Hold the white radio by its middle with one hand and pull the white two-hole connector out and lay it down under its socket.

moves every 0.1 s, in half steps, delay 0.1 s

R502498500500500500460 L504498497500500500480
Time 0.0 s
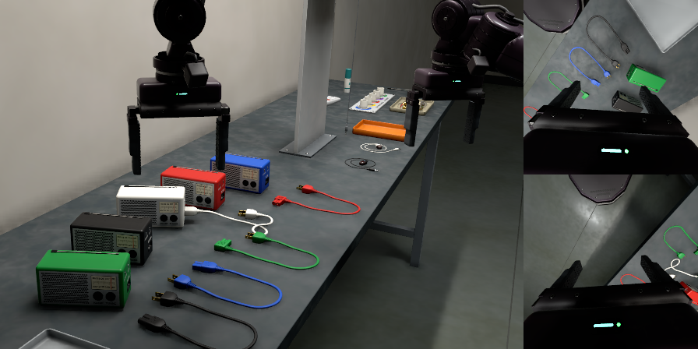C520 R582575514500600500404500471110e653550467 L473573460500600500404500471110e492479394

R504498497500500500460
R504498497500500500460
hold
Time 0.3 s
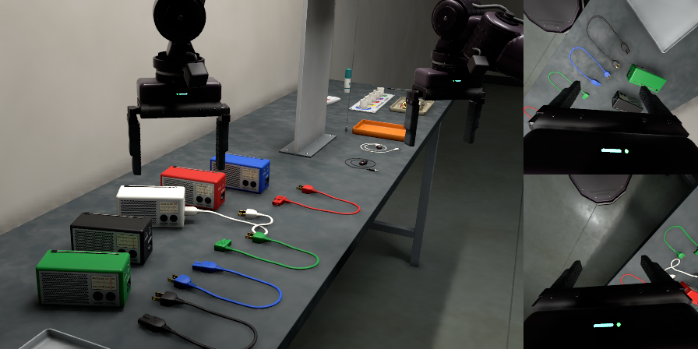C520 R582575514500600500404500471110e653550467 L473573461500600500404500471110e492479394

R502500500500500500460
R502500500500500500460
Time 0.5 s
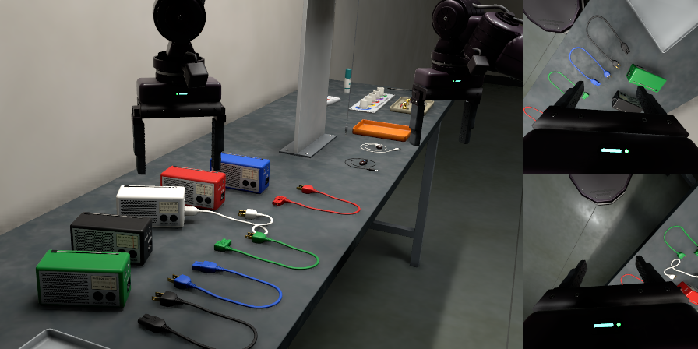C520 R583575514500600500404500471083e653550467 L473573460500600500404500471091e492479394

R502498498500500502470
hold
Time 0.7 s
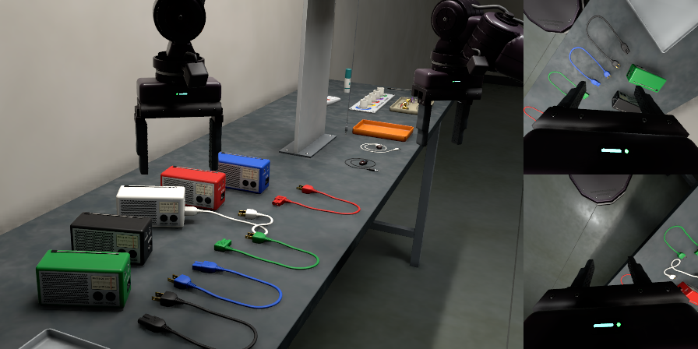C520 R582575514500600500404500471054e653550467 L473573460500600500404500471090e492479394

R504498499500500500500
R496498511505500503500 L500496502501504504500
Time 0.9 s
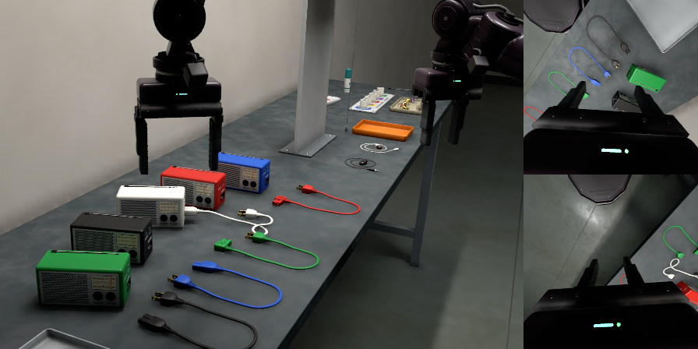C520 R582575514500600500404500471046e653550466 L473573460500600500404500471090e492479394

R481498530514500511500 L497494507502512510500
R465494552524498518500 L488492512504522522500
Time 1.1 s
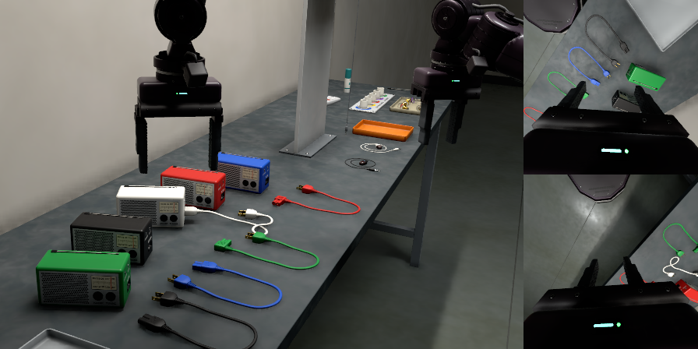C520 R581575516498600503404499471046e653550467 L473573461498600500404498474090e492479394

R453490570533492522500 L475488519506534531500
R442484577539478521500 L467482527508544539500
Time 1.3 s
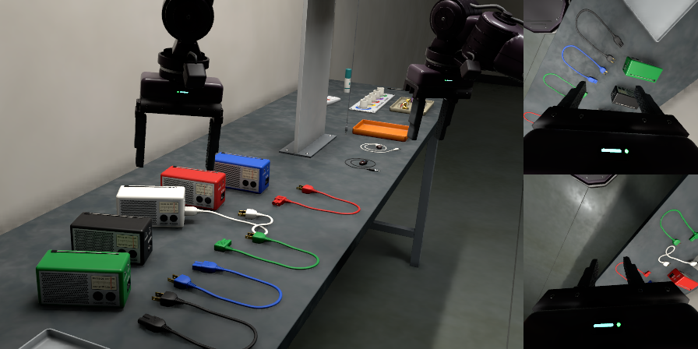C520 R576574523490599513405495470046e653550468 L470572463489599503402489484090e493477394

R437480573544460516500 L461478528506546544500
R434474568549440511500 L457476529503546544500
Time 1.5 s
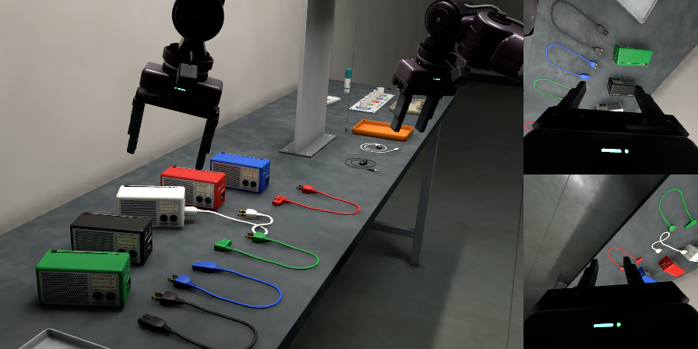C520 R569572532481595526409493459046e652549469 L466570466474596508403474501090e493474393

R432468558552426506500 L455476529501544547500
R428462547557420501500 L454476534499542549500
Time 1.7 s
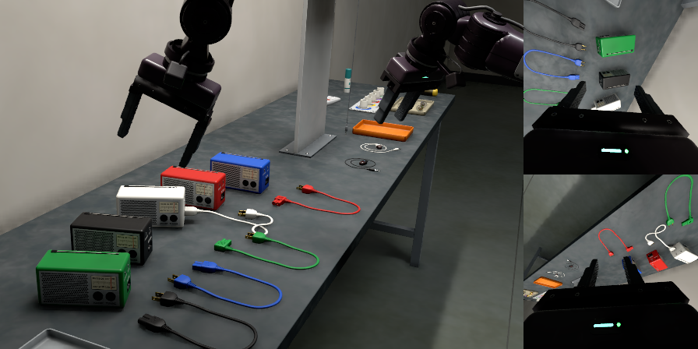C520 R562570539471588537423501437046e651548471 L461568470460591515411458517090e493472393

R428460538560420496500 L456474535495542550500
R432458528562422494500 L461476540492540551500
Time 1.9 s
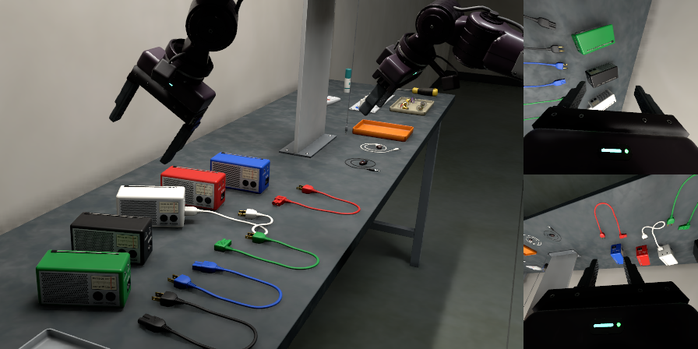C520 R553566544458579545445518418046e651547473 L455566474447582521424443531090e494470393

R434458517562424492500 L466480547488536551500
R438460508559430490500 L478486555482530552500
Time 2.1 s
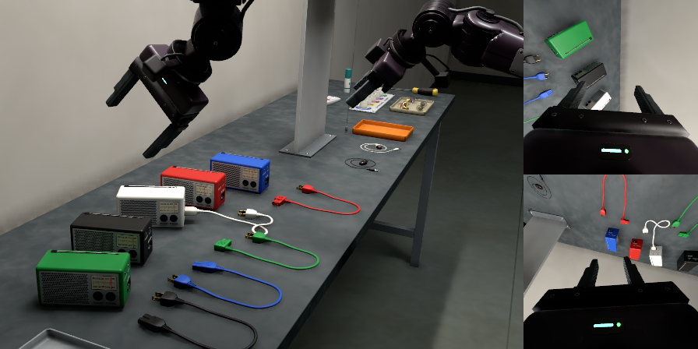C520 R545561547447569548471539413046e653545478 L451563479436572527442431544090e493471393

R445462502559436490500 L489490561477524551500
R451464497559440489500 L503498567470516545500
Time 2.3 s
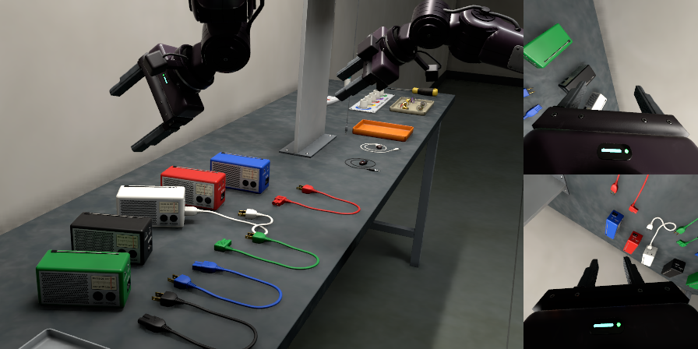C520 R538557548437561548495559419046e654542484 L448562486426560530462426555090e492479394

R456466492559444489500 L519504578463508538500e512638553
R459468490559446489500 L534510589457502529500e519624588
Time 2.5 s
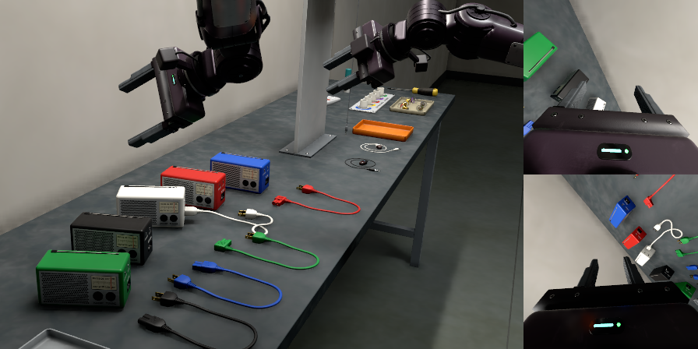C520 R533553547429553546514575435046e656538490 L448563493418551526476429566090e493492396

R463470489561448488500 L540506600452500513500
R465470486561450490500 L538502601446498496500
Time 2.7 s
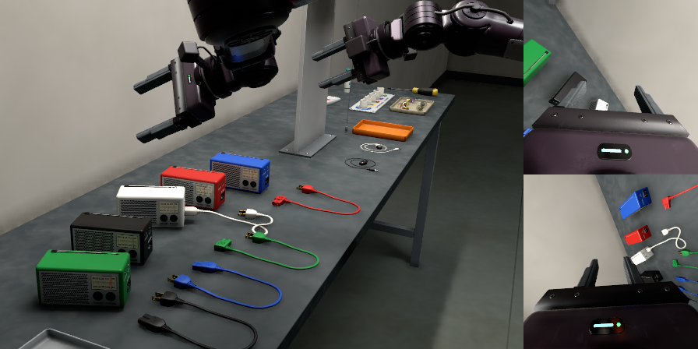C520 R528550546422546542529586459046e657534495 L452564503414548517482440578090e495506405

R469474486563454488500 L520488594449502479500
R472474483563458488500 L503482579452508464500
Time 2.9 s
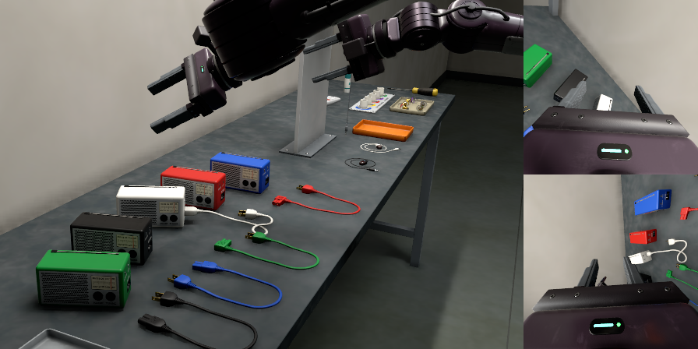C520 R524547545417540538538591487046e657529500 L455564515416554506480458589090e500517420

R476476480563460488500 L486476562461516455500
R478482480565462487500 L480474553470522451500
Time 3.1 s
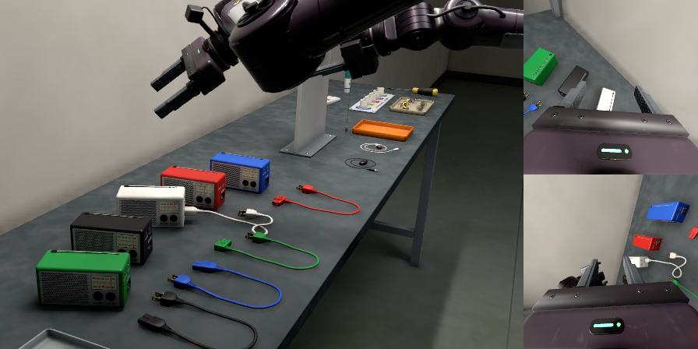C520 R520545544413536533543589516046e657525504 L454562524425567498478478595090e506523434

R481484485563464488500 L482476544479524453500
R484488489563466488500 L489480537486522460500
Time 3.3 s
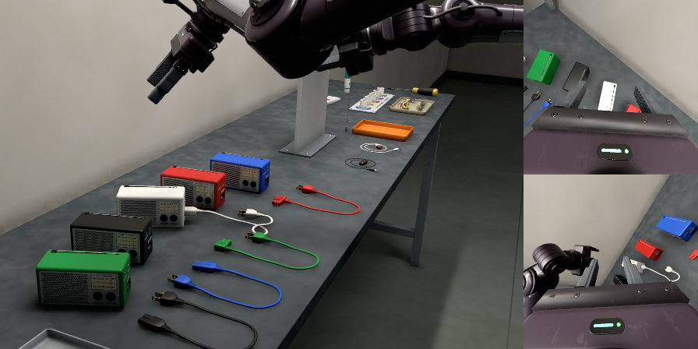C520 R517543542410532529543579543046e656520506 L451560529439579496483492598090e511520446

R488492492562470486500 L497484525493516473500
R495498495562472484500 L503490514497510486500
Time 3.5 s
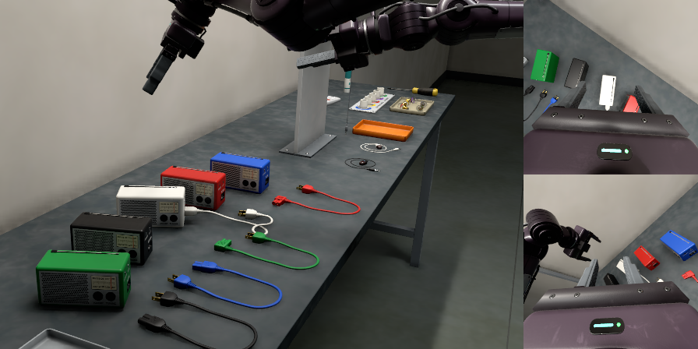C520 R515542541408530525539564566046e655516509 L449558533451587497491499600090e512513455

R497502494562472484500 L502494502
R497506496560474482500 L503496495500500500500
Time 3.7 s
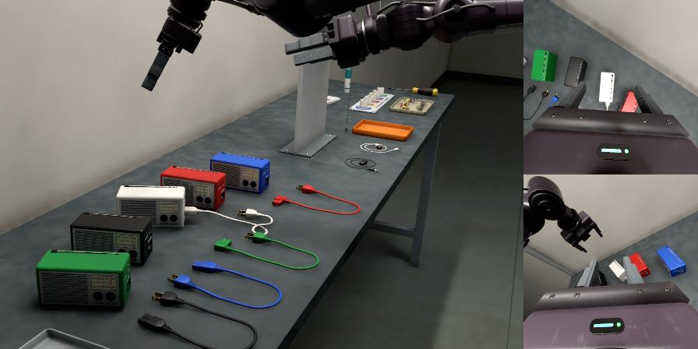C520 R514542541408531523535543583046e654511511 L449557535454589497494500600090e512509458

R497506496554476483500
R500504498544480487500
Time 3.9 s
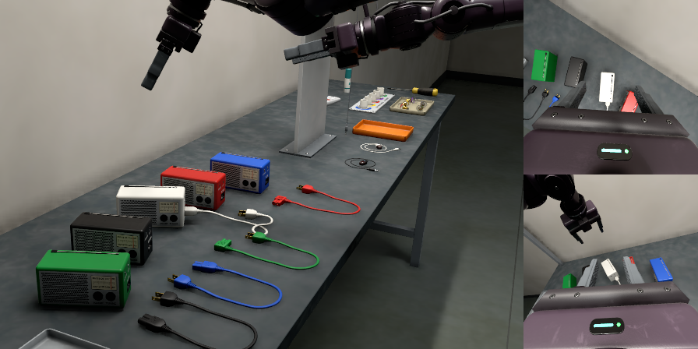C520 R514543541408532520528521594046e653507512 L449557535454589497493500600090e512508458

R502504500529486490500
R504502499515492495500
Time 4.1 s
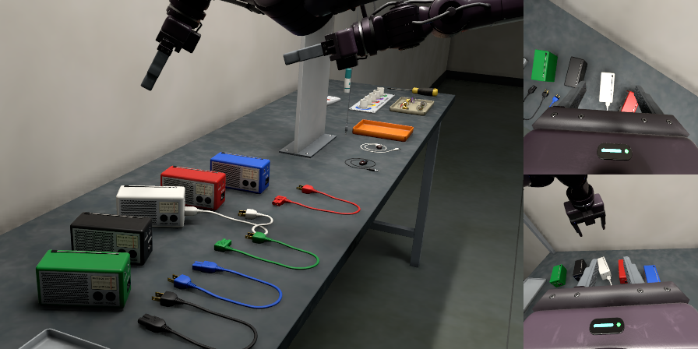C520 R513544541408533519522505598046e651503513 L449557535454589497493500600090e512508458

hold
R504498497502500500500
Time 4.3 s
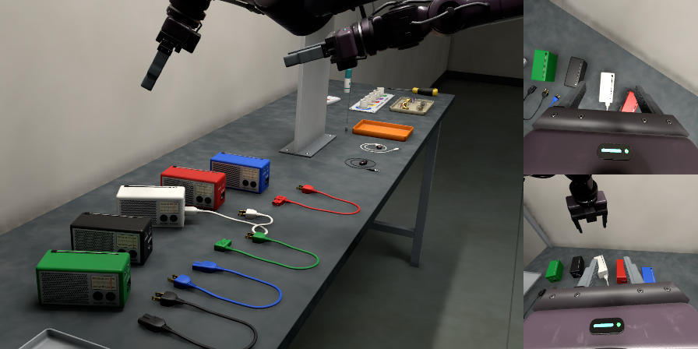C520 R513545541408534518519500598046e651502513 L449557535454589497493500600090e512508458

R504496497
hold
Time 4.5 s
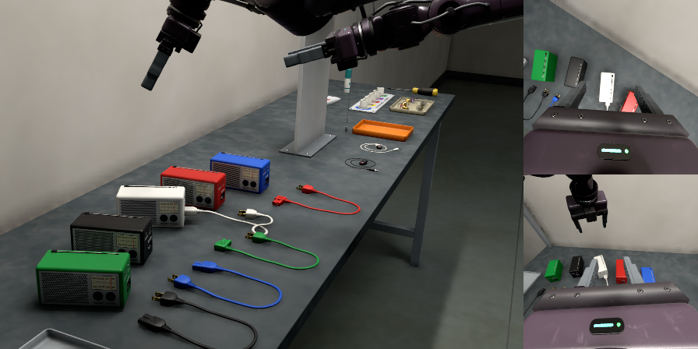C520 R513544541408534518519500598046e651502513 L449557535454589497493500600090e512509458

hold
hold
L507496495
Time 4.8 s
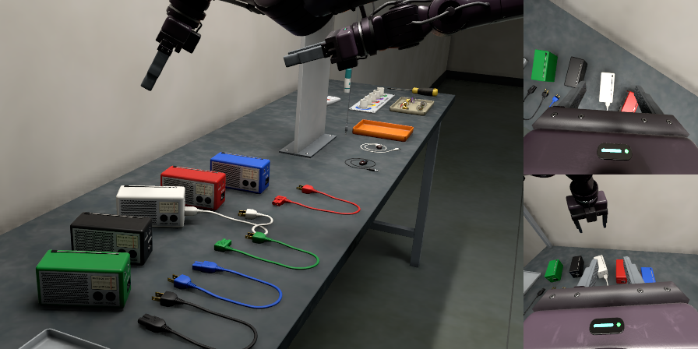C520 R513544541408534518519500598046e651502513 L449557535454589497493500600090e512509458

R507496497 L509494492
L509494492
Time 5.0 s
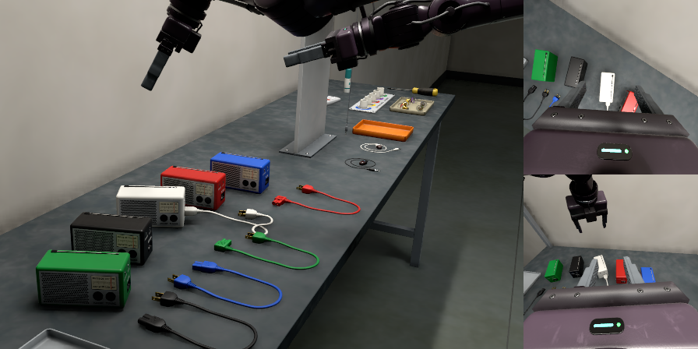C520 R513544541408534518520500598046e651502513 L449557534454589497493500600090e512509458

hold
hold
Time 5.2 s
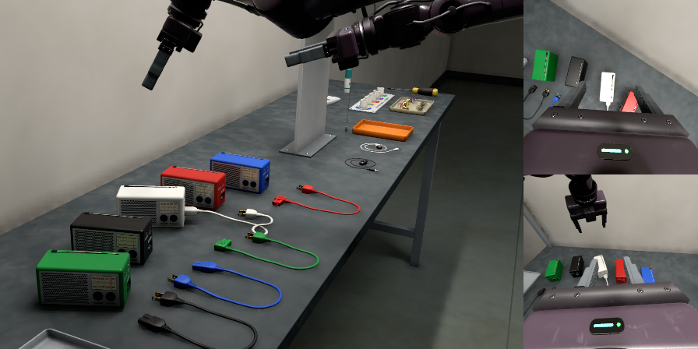C520 R514544541408534519520500598046e651502513 L450557534454589497493500600090e512509458

L506498497
hold
R504502497 L506502497
R504512497e493518497 L506512497e501510506
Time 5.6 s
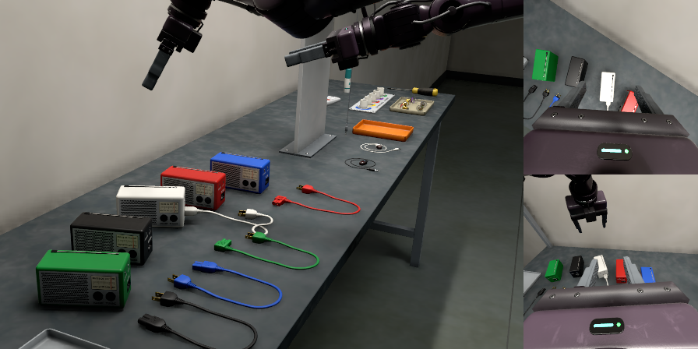C520 R514544541408534518520500598046e651502513 L450557534454589497493500600090e512509458

R504524497e493532497 L505522495e501524506
R504534499e493540497 L506532497e501532506
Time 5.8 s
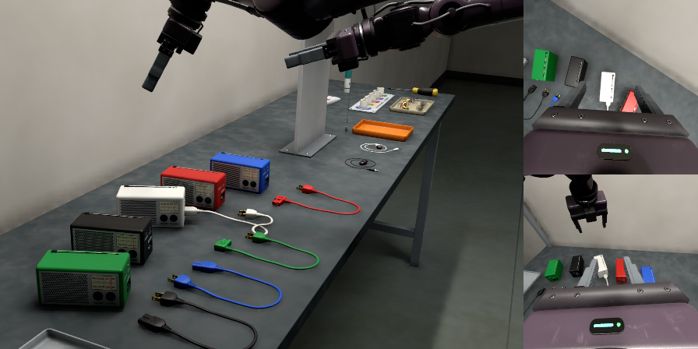C520 R514546540408534518520500598046e651503513 L450559534454589497493500600090e512511458

R502542500e491544496 L504540497e501534506
R504550497e491550494 L506550497e503538506
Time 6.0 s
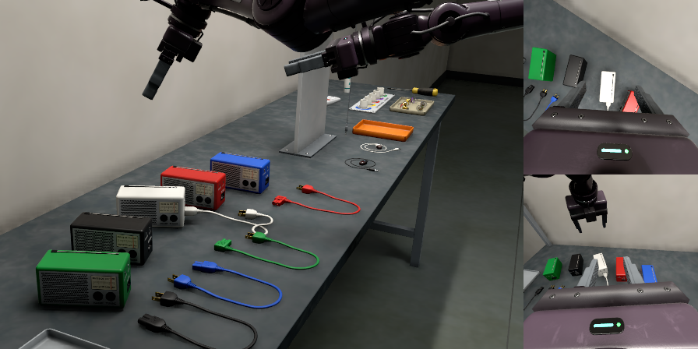C520 R514550541408534518520500598046e651508513 L450562534454589497493500600090e513515458

R504544497e491544496 L505544495e501534506
R504540499e491542498 L505540495e501532506
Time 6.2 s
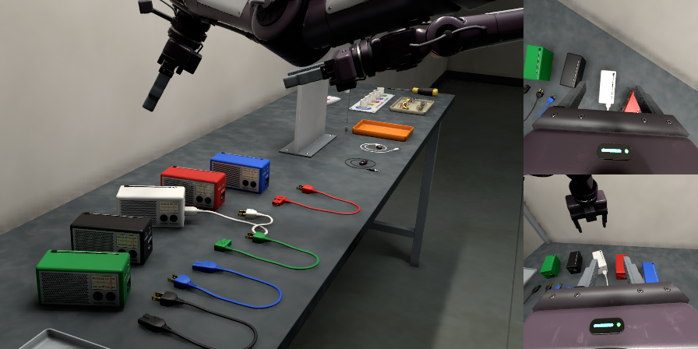C520 R514556540408534518519500598046e651513513 L450568534454589497493500600090e513520457

R504540497e491544498 L505538495e501534506
R504540497e493544497 L506538497e503536506
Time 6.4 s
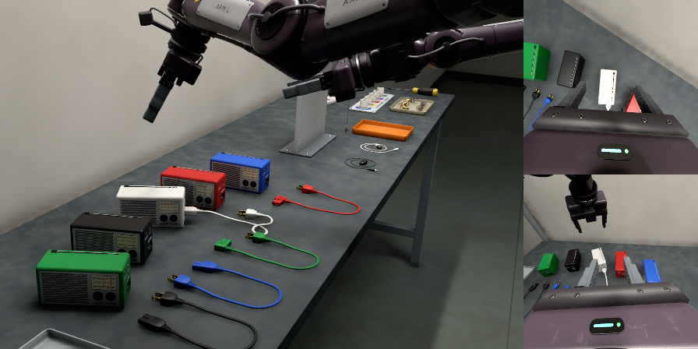C520 R514560541408534518520500598046e651518513 L450573534454589497493500600090e513524457

R504536497e493540497 L504536497e503534506
R504532497e493538497 L506534497e501530506
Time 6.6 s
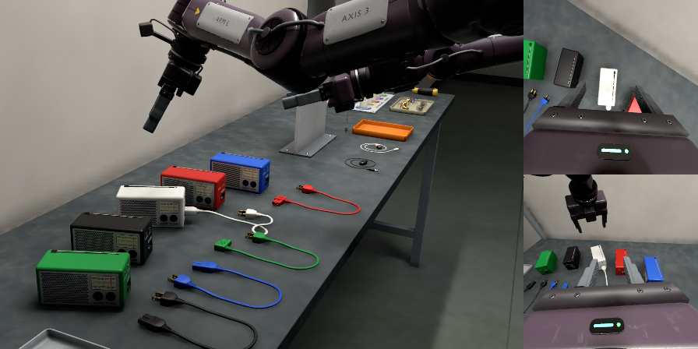C520 R514565540408534518520500598046e651522513 L450578534454589497493500600090e513529457

R504534499e493540497 L506534497e501530506
R504536499e493540497 L505534495e501532506
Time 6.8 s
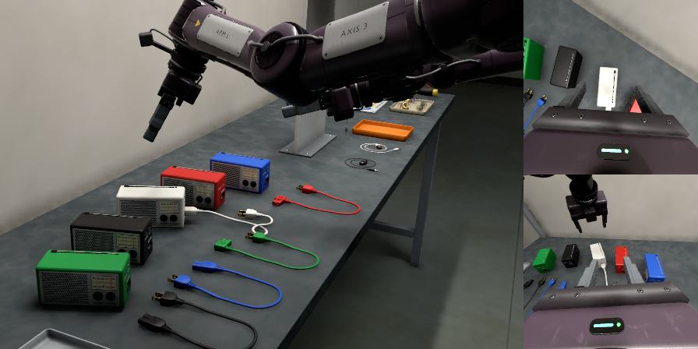C520 R514569540408534518520500598046e651526513 L450582534454589497493500600090e513533457

R504536497e491540498 L505536495e501532506
R502536498e491540498 L504536497e501532506
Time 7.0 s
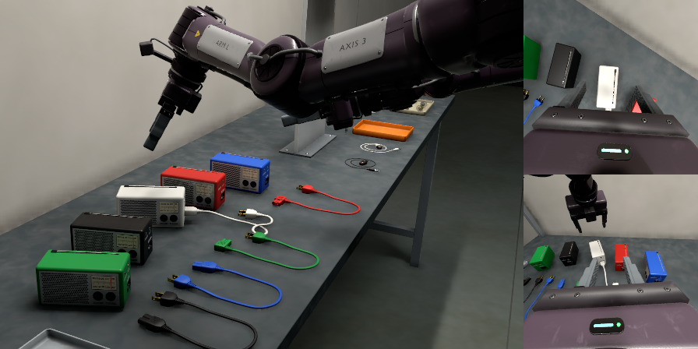C520 R514574541408534518520500598046e651531513 L450587534454589497493500600090e513538457

R502536500e493540497 L504536497e501534506
R504538499e493542497 L506536497e501534506
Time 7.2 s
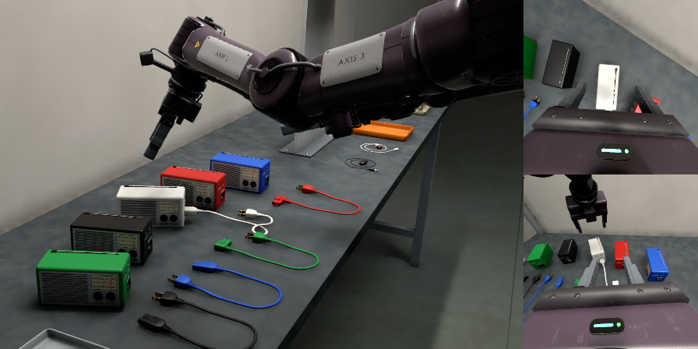C520 R514578540408534518520500598046e651535513 L450591534454589497493500600090e513542457

R504536497e493542497 L506536497e501534506
R504538497e493542497 L506536497e501534506
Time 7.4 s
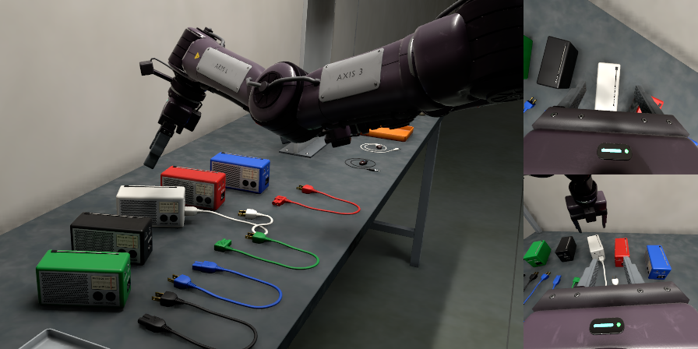C520 R514583541408534518520500598046e651540513 L450595534454589497493500600090e513547458

R504538497e493542497 L506536497e501534506
R504532497e494538499 L504532497e501532506
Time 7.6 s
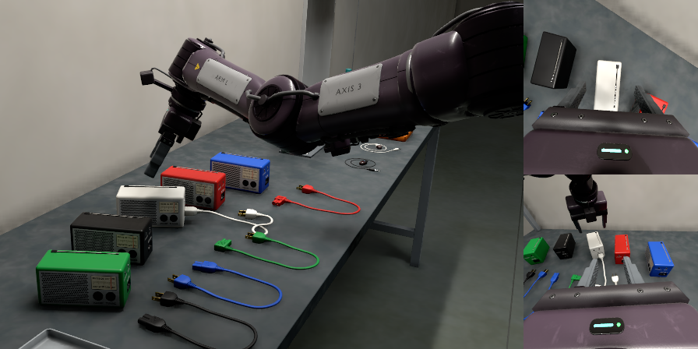C520 R514587540408534518520500598046e651544513 L450600534454589497493500600090e513551458

R502522500e496532501 L504522497e501530506
R502512500 L505510495
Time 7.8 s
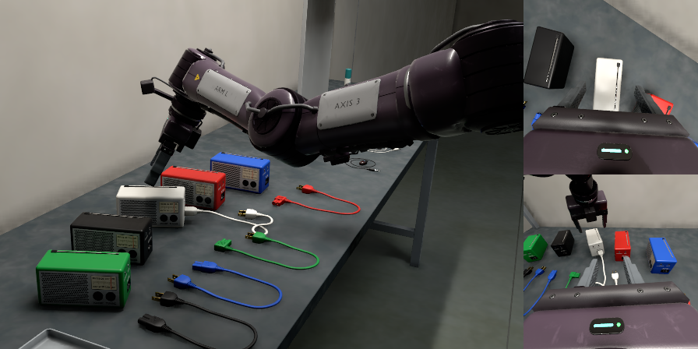C520 R514591540408534518520500598046e651549513 L450604534454589497493500600090e513555458

hold
hold
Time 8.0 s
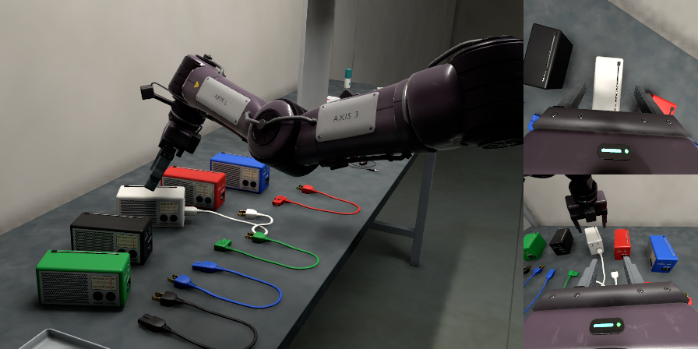C520 R514593541408534518520500598046e651551513 L450606534454589497493500600090e513558458

hold
L504500497
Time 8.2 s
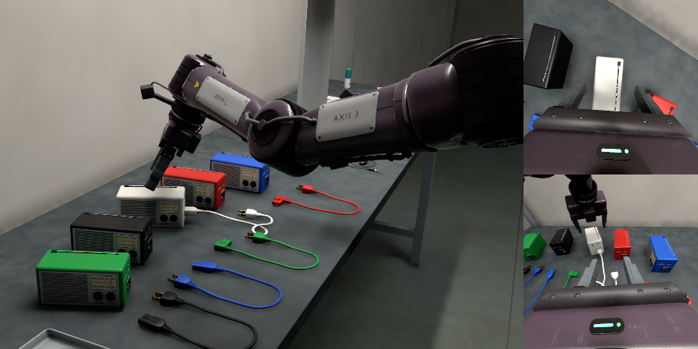C520 R514593540408534518520500598046e651551513 L450605534454589497493500600090e513558458

hold
L506498497
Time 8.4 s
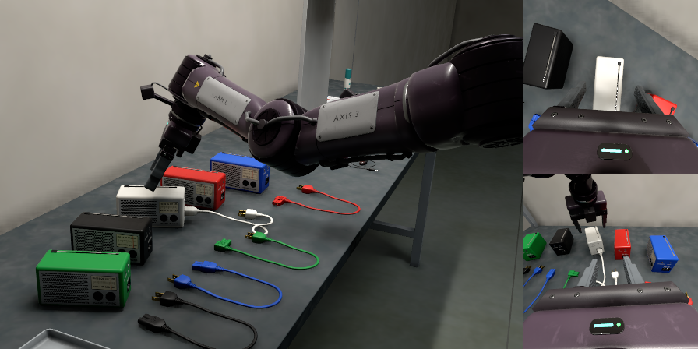C520 R514593540408534518520500598046e651551513 L450606534454589497493500600090e513558458

L507496495502500498500
L507504493501500494500
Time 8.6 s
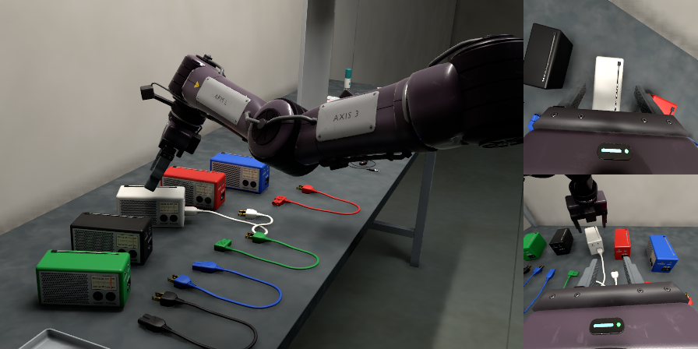C520 R514593541408534518520500598046e651551513 L450606534454589497493500600090e513558458

L504520491500500492500
L501536494
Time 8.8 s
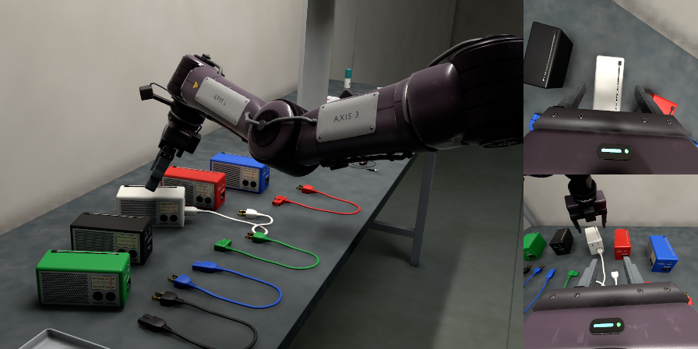C520 R514593540408534518520500598046e651551513 L450606534456590497493500600090e513558458

L497550494499502496500
L495556493
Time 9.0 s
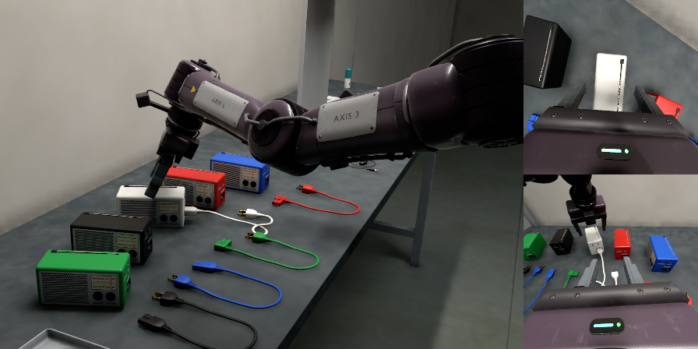C520 R514593540408534518520500598046e651551513 L450610533458591497493500600090e513558458

L495548495
L497534496
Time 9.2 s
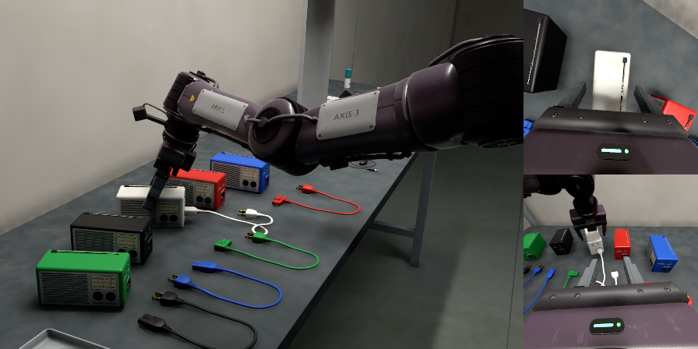C520 R514593541408534518520500598046e651551513 L449617533460591497494501600090e513558458

L499520496
L501510496
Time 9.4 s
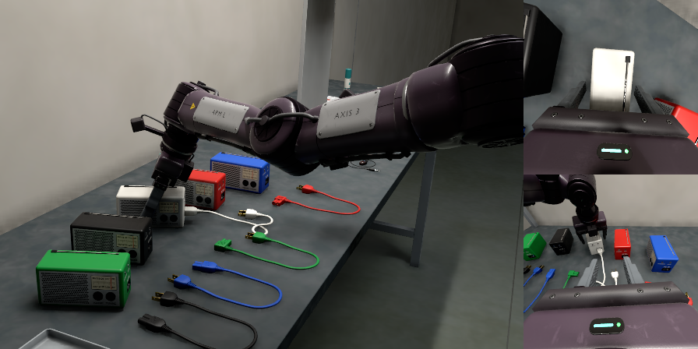C520 R514593540408534518520500598046e651551513 L448622533460591497494500600090e513558459

hold
hold
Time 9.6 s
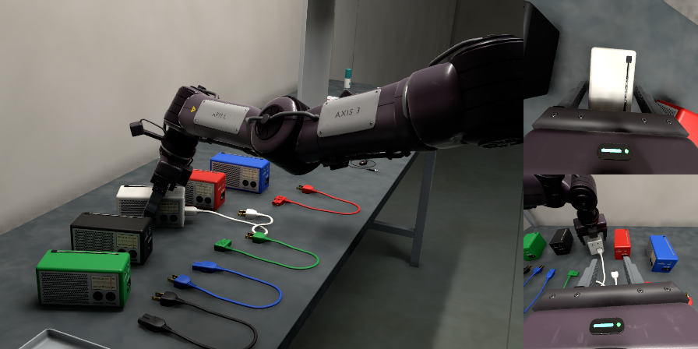C520 R514593540408534518520500598046e651551513 L447623533459591497494500600090e514558459

hold
L505498495500498500460
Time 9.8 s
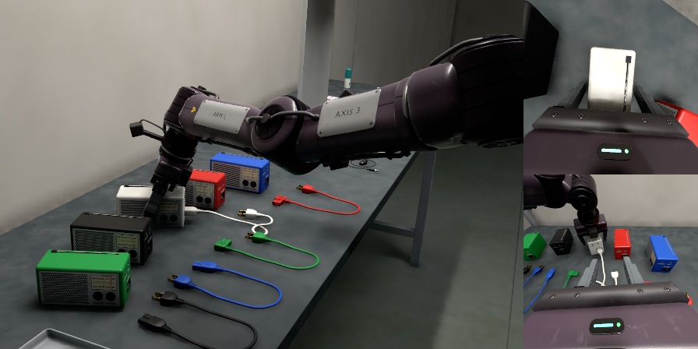C520 R514593540408534518520500598046e651551513 L447623533459591497494500600090e514558459

L505496495500498500460
L505496495500500500460
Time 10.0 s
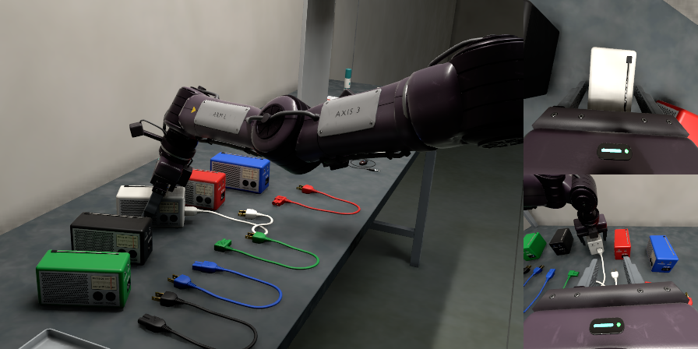C520 R514593540408534518520500598046e651551513 L447623533460591497493500600090e514557459

L505496495502500500460
L505498495502500500460
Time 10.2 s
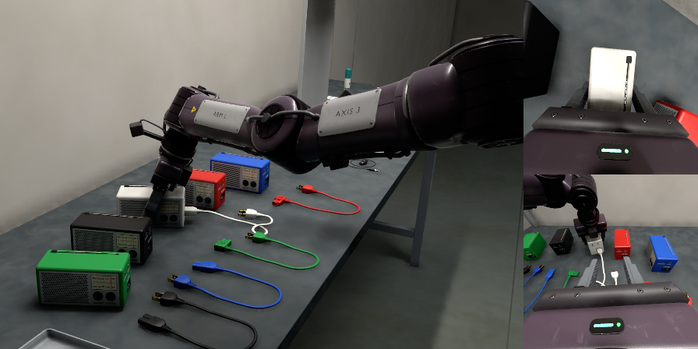C520 R514593541408534518520500598046e651551513 L447623533460591497493500600066e514557459

L506496497500500500460
L506496497500500500490
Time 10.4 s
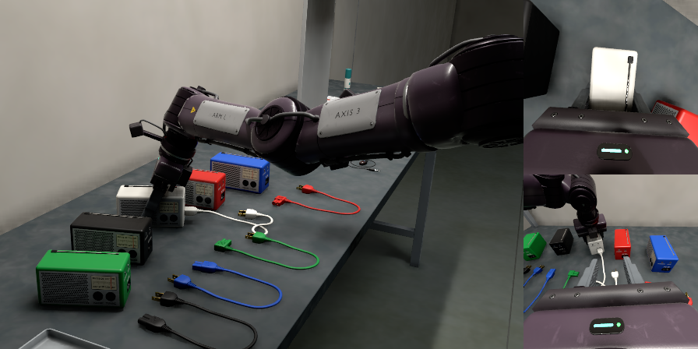C520 R514593540408534518520500598046e651551513 L447623533460591498493500600060e514558459

L506496497500500500490
L506492497500502500490
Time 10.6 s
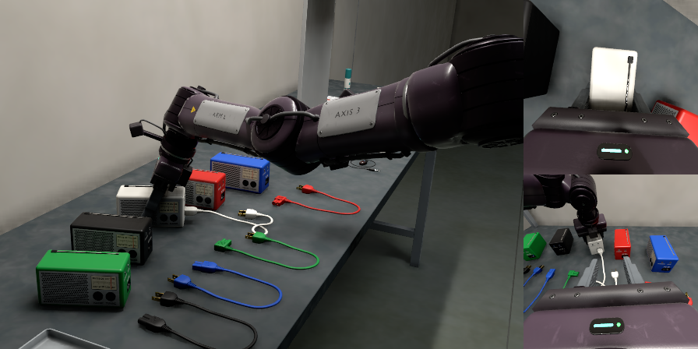C520 R514593541408534518520500598046e651551513 L447623533460591497493500600060e514558459

L506480497500504500500
L510458498500506500500
